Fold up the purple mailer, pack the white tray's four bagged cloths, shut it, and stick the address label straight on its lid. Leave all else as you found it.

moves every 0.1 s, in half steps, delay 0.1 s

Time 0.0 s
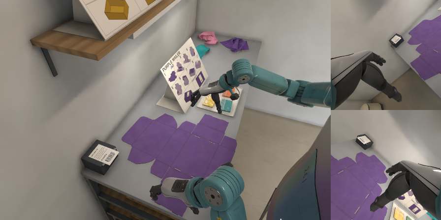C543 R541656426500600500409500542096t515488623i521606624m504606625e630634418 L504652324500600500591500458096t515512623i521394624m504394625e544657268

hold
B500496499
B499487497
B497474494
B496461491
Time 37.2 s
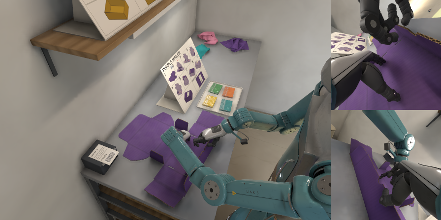C543 R538703408472596497405472489024t511522604i516577607m506544575e640689432 L518718421499600504453503412096t513511622i521395624m504392625e539663338

R460524519498462499500t502494502 Lt510497501m504506502
R474520510498462499500t503495501
R485514506500466500500t504496501 Lm503507502
R492510504500480500500
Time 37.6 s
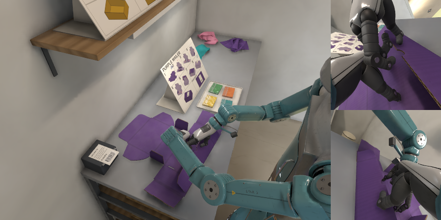C543 R531707411475596490411473464031t514515607i516577607m506544575e632683444 L518718421499600504453503412096t514511622i521395624m504392625e539663338

R499506502t502499500 Lm503507502
R511496493 Lm503508502
R521488486500498497500
R529482482501498496500t500501499
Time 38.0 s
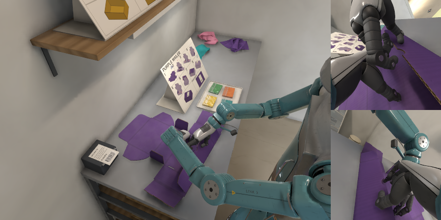C543 R533706409476596488413474458032t517514607i516577607m506544575e631681447 L518718421499600504453503412096t514512622i521395624m504392625e539663339

R535478484502496497500 Lt508497500
R551472497502486497500t499501499 Lm503508502
R566466514501474496500 Lm503509502
R573466527501468496500 Lt507497501
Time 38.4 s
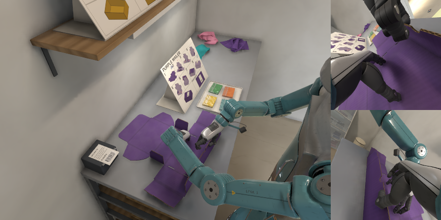C543 R542701407479597489416476452030t517516607i516577607m506544575e635681450 L518718421499600504453503412096t515512622i521395624m504392625e539663339

R571468533502468497500t499500499 Lt506497501m503510502
R557474527502472497500t499500500
R540482521501480496500 Lt505496501
R519492512500488497500 Lm503510503
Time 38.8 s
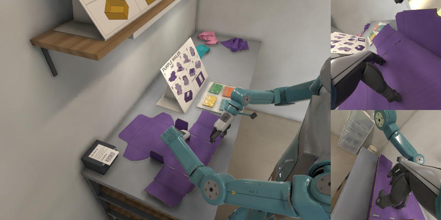C543 R556694413484598487427479435030t516516607i516577607m506544575e643674461 L518718421499600504453503412096t515512622i521395624m504393625e539663339

hold
R499500502 Lm503511503
hold
hold
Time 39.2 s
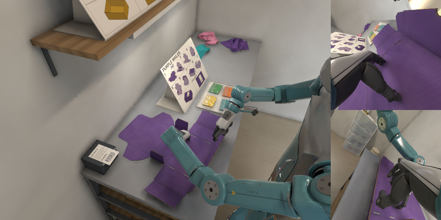C543 R558694414485598486430479432030t516516607i516577607m506544575e644672464 L518718421499600504453503412096t515512622i521395624m504392625e539663339

Lm503512503
R498504499
Lt505496501
hold
R499502502 Lm503513502
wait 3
Lm503513503
hold
Lm503514503
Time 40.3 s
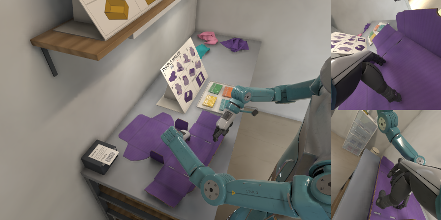C543 R558694414485598486429479432030t516516607i516577607m506544575e644672464 L518718421499600504453503412096t515512622i521395624m504393625e539663338

hold
hold
hold
hold
hold
Lm503515503
hold
hold
Lm503515502
hold
hold
hold
Lm503515502
hold
Lm503516502
hold
hold
hold
hold
hold
Lm502516503
hold
hold
Lm503516503
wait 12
Lm504516502
hold
hold
hold
hold
hold
Lm503517502
hold
hold
hold
hold
hold
Rt501500501i500501502
Rt502496508i500507511m499500511
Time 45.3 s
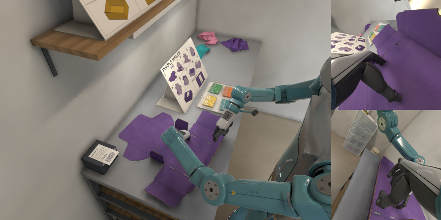C543 R558694414485598486429479432030t516516607i516578607m506544575e644672464 L518718421499600504453503412096t515513622i521395624m504394625e539663339

Rt503487515i502517517m499509532
Rt499478515i503522514m498538546
Rt498478508i505516506m499560537
Rt499486502i502506501m499552518
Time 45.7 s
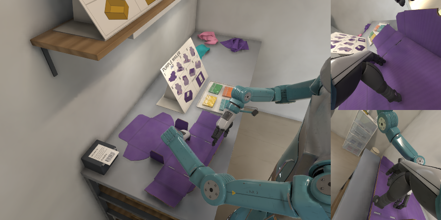C543 R558694414485598486429479432069t517499623i518600625m505564617e644672464 L518718421499600504453503412096t515513622i521395624m504394625e539663339

Rt499494500i502503499m500527503
Rt499497499m500510499
hold
hold
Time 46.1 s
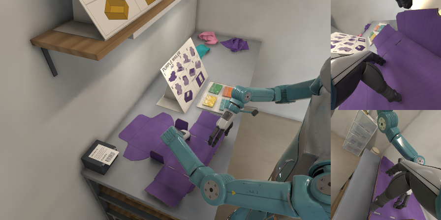C543 R558694414485598486429479432096t516488623i521602625m504605626e644672464 L518718421499600504453503412096t515513622i521395624m504394625e539663339

hold
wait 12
R512502504495496503500
R527502508491492508500
R543506513484488513500
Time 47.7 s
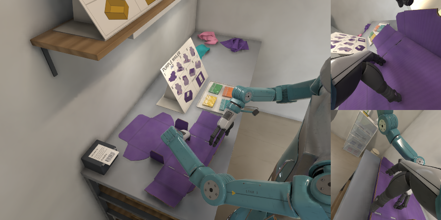C543 R560694414484597483431476431096t515488623i521603625m504606625e646672464 L518718421499600504453503412096t515512622i521395624m505395625e539663339

R552510515479486517500 Lm502514502
R542518521477490520500 Lm502511502
R525528527477496520500 Lm501509502
R501540534477504520500 Lm501506503
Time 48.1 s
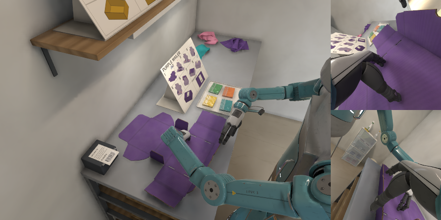C543 R570697418471589465442455432096t515488623i521603625m504606625e665670465 L518718421499600504453503412096t515512622i521395624m506401625e539663338

R483546535478510521500 Lm501504503
R478542528482512516500 Lm500503503
R480532522487510513500 Lm500502502
R479518524489512511500 Lm500501502
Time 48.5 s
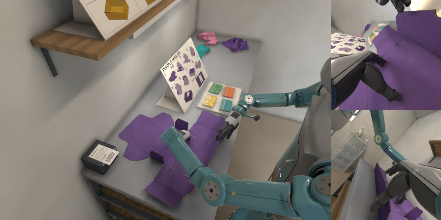C543 R566704423458580457444440443096t515488623i521603625m504606625e668675459 L518717421499600504453504412096t515511622i521395624m506400626e539663338

R472506529490516510500 Lm500499502
R461496533495510506500 Lm500498502
R451490533 Lm499497502
R447486522500496500500 Lt505498500m499496502
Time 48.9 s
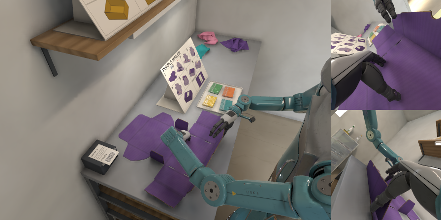C543 R558704430450575456444433451096t516488623i521603625m504606625e663679455 L518717421499600504453503412096t515510622i521395624m505400626e539663338

R448484508500492500500 Lm499495502
R449482493500490500500 Lm499494501
R450486483500488500500 Lm499493501
R454492471500484500500t498502500 Lm499492500
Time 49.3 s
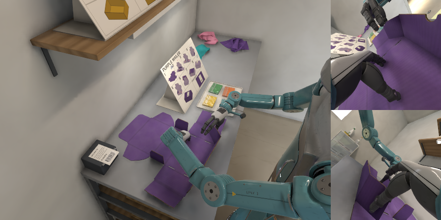C543 R549701429453575453447433447096t516486622i521604625m504606625e653679456 L518717420500600504453504412096t515510622i521395624m505399626e539663338

R461496459500482500500 Lm499491500
R472500452500482500500 Lm499490500
R483506451500482500500t498504501 Lm499489500
R494512449498484499500t499502500e475502490 Lm498488499
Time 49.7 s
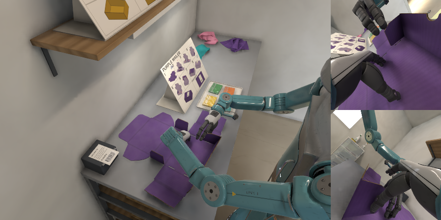C543 R542700420459575447455433441096t515486621i521604625m504606625e641679454 L518717420499600504453503412096t514509622i521395624m505398626e539663338

R503516451498486499500t499500499
R511516457500488500500t500497498 Lm498487499
R514516466500490500500t500496499 Lm499490499
R512514479t501497500 Lm499492499
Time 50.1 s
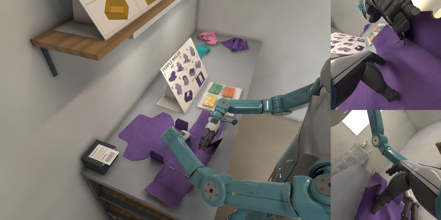C543 R544703409465575444461434436096t513485620i521604625m504606625e637680452 L518718420499600503452502412096t514509622i521395624m504391625e539663338

R505508494
R491496521498504499500t502499500 Lm499497500
R478486547498508499500 Lm500499501
R480484561500512500500 Lm500500501
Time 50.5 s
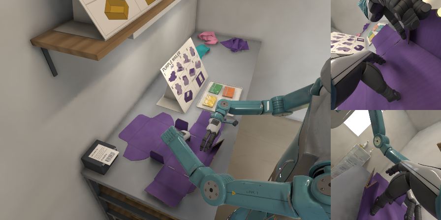C543 R544703410465575443460433437096t514483620i521604625m504606625e638680451 L518718420499600502453502412096t514509622i521395624m503388624e539663338

R493486563500516500500t502500500 Lm500501501
R509482556500518500500t501503502 Lm500502501
R524474544500520500500t500505503 Lm500503501
R536450531500520500500 Lm500504502
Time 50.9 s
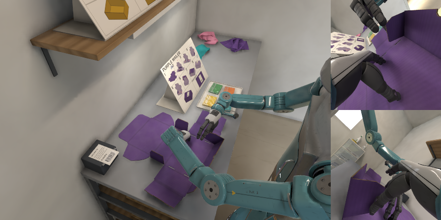C543 R544698422458575448453434442096t515484621i521604625m504606625e641678455 L518718420499600503453502412096t514510622i521395624m504389624e539663338

R544428519500520500500t500502501e573476537 Lm500504502
R535430507500514500500e560472534 Lm500505502
R524446499497508500500e535478523 Lm500506502
R511472499497504500500 Lm501507502
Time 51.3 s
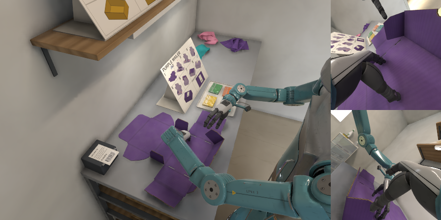C543 R552685426452575454446434448096t515488623i521604625m504606625e655674462 L518718421499600503452502412096t514510622i521395624m504389624e539663339

Lm501508503
hold
Lm501509503
Lm501510503
Lm501511503
hold
Lm501512503
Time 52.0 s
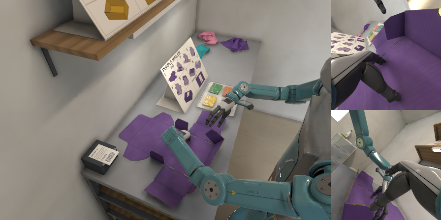C543 R553682425451574454446433449096t515488623i521604625m504606625e658673463 L518718421499600503453502412096t515511622i521395624m504390625e539663339

hold
Lm501513503
R497500500 Lm501514502
hold
Lm501515502
hold
Lm501516503
hold
Lm501517503
hold
R493506505505500494500 L503522487
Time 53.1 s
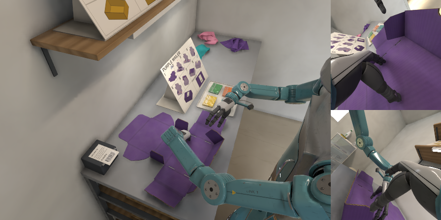C543 R553682425451574454446433449096t515488623i521604625m504606625e657673463 L519718421499600503453502412096t515512622i521395624m504391624e539663339

R488510506513500487500 L503506487m501518503
R479514507520498480500 L500488487m502518503
R475518509527496473500 L497472488t499501501
R473522512530496468500 L484446465502498497500t497503501m500499500
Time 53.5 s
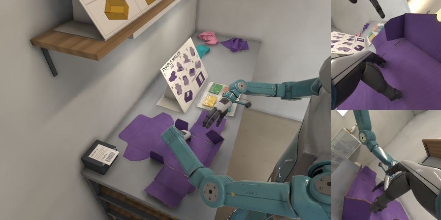C543 R550685427461584462439446442096t515488623i521604625m504606625e653670467 L519716419500600501453501412093t519509622i521395624m505407627e538664337

R471524510533498468500 L464424423511494493500t496503500m499488498
R475520506529498472500 L457414390517492491500m499486498
R481514505522498479500 L469414378521494489500t499501500
R478514493515498484500 L501424373523498487500e500510365
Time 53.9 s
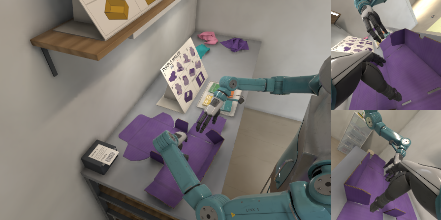C543 R545690430483597483431476431096t515488623i521604625m504606625e636663470 L512697399505599513457514411096t515512623i521395624m504395626e533665314

R464518474511498489500 L533436371524502486500
R444528451511496489500 L559456376524504486500
R428544436514494488500 L580476392523506487500m500499500
R434566438516494487500 L594508426519504489500
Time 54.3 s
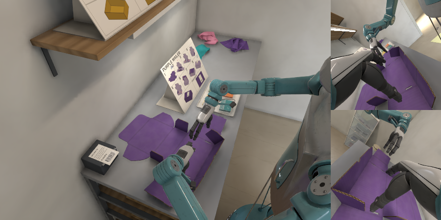C543 R536695423492599490432488428096t515488623i521604625m504606625e625662466 L520687377513595528458531415096t515513623i521395624m504394626e537668291

R452588452514494488500 L601542462516502490500
R471590472512494491500 L570566489523498487500
R487580487 L519578505532490485500
R497558495 L485572509531484486500
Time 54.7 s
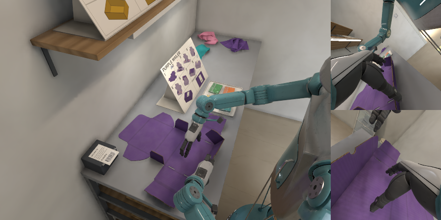C543 R527712415501600500434500424096t515488623i521604625m504606625e610664454 L537696370520588543462548421096t515513623i521395624m504394626e553673274

R500534500 L474552507523486490500
R500518500 L479528504513492493500
R502524501501500498500 L490512503505496497500
R503530502
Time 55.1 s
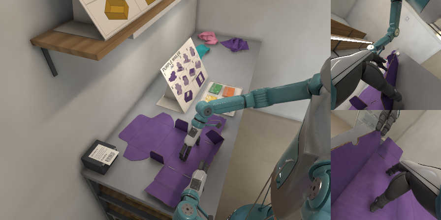C543 R527718414498600499435498424096t515487623i521604625m505605624e610666451 L533705372522578558472562427096t515513623i521395624m504394626e562680278

R503534502
R503536502
Rt499503501m498504502
hold
Rm497506502
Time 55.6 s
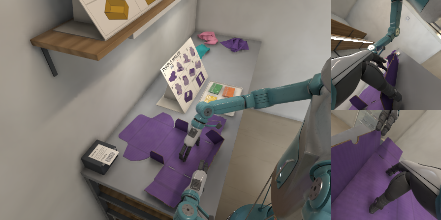C543 R526718414497600498435496424096t516485622i521604625m506603624e610667450 L533705372522579558472562426096t515513623i521395624m504394626e562680278

Rt499505501m497507502
Rt499506502m496507502
Rm496508502
Rt499506502m496508501 L490502503
Rt499506502m496509501
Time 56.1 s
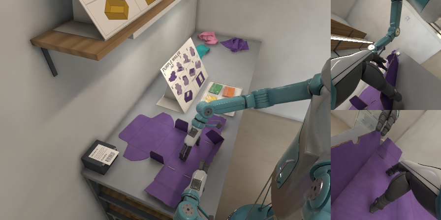C543 R527718414496600498435496424096t516486622i521604625m505604625e611667451 L533705372522579558472562426096t515513623i521395624m504394626e562680278

Rt499506502
Rm495510500
Rt499506502
Rm495510499 L493502502
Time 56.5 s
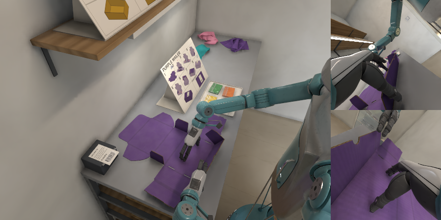C543 R527718414496600497435496424096t516487623i521604625m504607626e611667451 L533705372522579558472562426096t515513623i521395624m504394626e561680278

Rt498507502m496508499 L481502505507492498500
Rm497505500 L464502510514486496500
Rm498502500 L454498520511490496500
Rt498508502i501502499m499499501 L448490530
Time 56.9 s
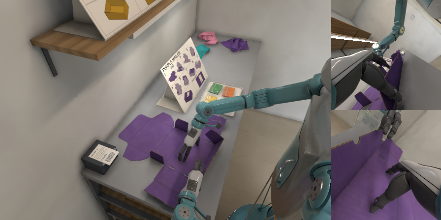C543 R526718414497600499435497424096t515486622i521604625m502614624e610667451 L528705374520575564478567429096t516513623i521395624m504394626e562682280

Ri501503499m500497501 L455486538500502500500
Rt498509503m500495502 L468484544500508500500t499499500
Rt498510503i500504499m501494502 L482484549500512500500
Ri500503499m501493503 L493486553499514502500t497498501
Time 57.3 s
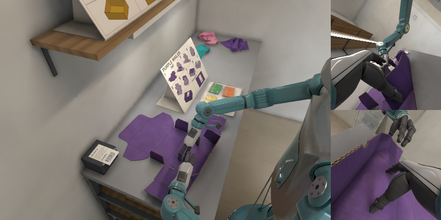C543 R526718414497600499434497424096t515485622i521605624m502614624e610667450 L521702382522574564476567430096t517514623i521395624m504394626e555681289

R508534503t498511503m501491503 L506492553499514502500
Ri499500500m501490503 L520498552500516500500t497497501
Rt498512503i500498501m501489503 L531502545500518500500
Rm502487503 L539506538500520500500t498496501
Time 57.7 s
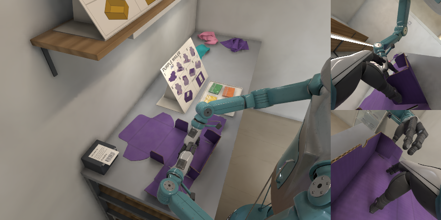C543 R526718414497600499434497425096t515485622i521607624m502613624e610667450 L524700393529574561468567433096t515514622i521395624m504394626e550680299

Rm502486503 L543512529500518500500
Rt498514503m502485503 L546514519500514500500t500497501
Rt498515504m502484503 L544516509500512497500
Rm502483503 L537514501500510497500t502499501
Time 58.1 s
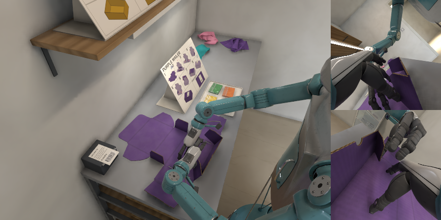C543 R526718414497600499434497425096t515484622i521606624m503613624e610667450 L534702398536575556459567438096t513511623i521395624m504394626e550681305

Rt498516504m502481503 L524512499
Rt497517504m503480504
Rm503479504 L479496501500496500500t502500500
Rt497518504m503478504 L449486500500492500500t502500500
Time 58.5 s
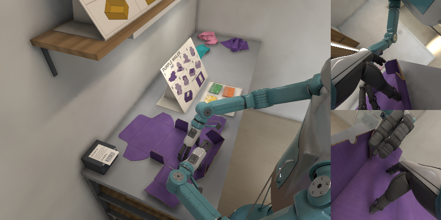C543 R526718414497600499434497425096t515485622i521606624m503612624e610667450 L539703397538574555458567439096t514511623i521395624m504394626e552682305

Rt497519505m503477504 L436484490500486500500t502501500
Ri499500500m503476503 L439486477500482500500
Rt497520504m503475503 L455484467500482500500t500501500e495494461
Rt497520504m502475503 L470474461500482500500
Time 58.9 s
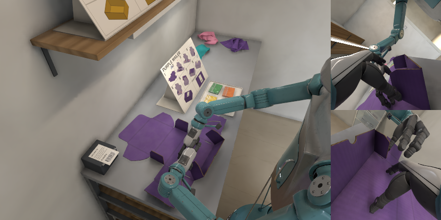C543 R526718414497600498434497425096t515486622i521606624m504610624e610667450 L526700394531574559464567435096t516512623i521395624m504394626e549680304

Rm502475503 L488450454500480500500t499501500
Rt498520504i501500500 L502426453501480498500
L508428463501486498500
L509448479501492498500
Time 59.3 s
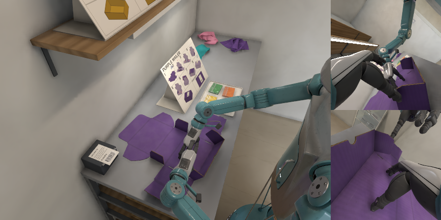C543 R526717413497600499434497425096t514489623i521606624m505604625e610667450 L524687385523574563474567430096t515513623i521395624m504394626e551679290

L505474491
Rt500517503m501484502 L501492498498498499500
Rm501486503
Rm500487503 L496504502500500500500
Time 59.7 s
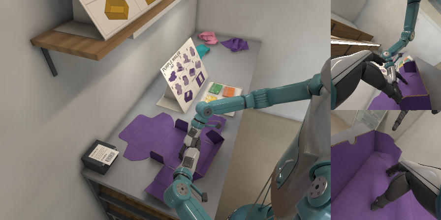C543 R526717413497600499434497425096t514490624i521605625m505601625e610667451 L526682383521575563476567429096t515512623i521395624m504394626e552678285

Rt500515503m500488503 L496504502
Rm500489503
Rt500513503m500490502
Rt501512503m500491502
Rm500493502
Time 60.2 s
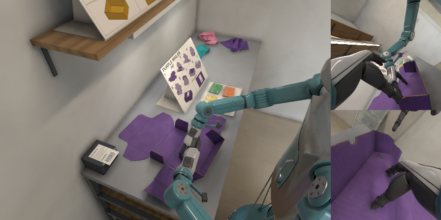C543 R526717414496600498434496425096t514492624i521605625m505601626e610667451 L526682383521574563476567430096t515512623i521395624m504394626e552678285

Rt501510502m500494502
Rt501509502m500495502
Rt501508502m500496502
Rt501507502m500497502
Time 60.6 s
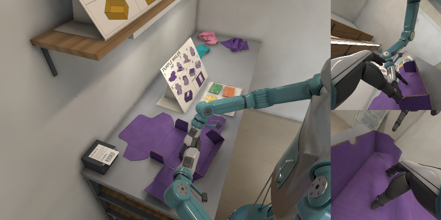C543 R526717414496600498435496424096t514493624i521605625m505601626e610667451 L526682383521574563476567430096t515512623i521395624m504394626e552678285

Rt502506501m500498501
Rt502505501m500499501 L496504502
Rt502504501m500500501 L489532507500504500500
Rt502504501m500501501 L483568515500506500500
Rt502503501m500502501 L483580525500508500500
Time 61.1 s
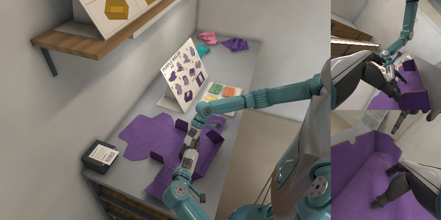C543 R526717414497600499435497424096t514492624i521605625m505601626e610666451 L525686384522574563475567430096t515512623i521395624m504394626e552678286

Rt502502501m499503501 L484570530498510499500
Rm499504501 L494544536498512499500
Rt503501500m499505501 L511520541500512500500
Rt503500500m499506501 L525510540500514500500
